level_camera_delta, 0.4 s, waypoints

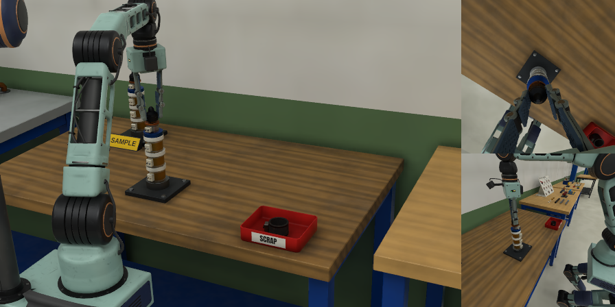R -246 574 1737, 0 100 0, 92 0 39, 33. Base. Camera 818, -2 38 93, 100 4 0

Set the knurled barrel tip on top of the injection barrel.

R500502499500599500492 B500500500
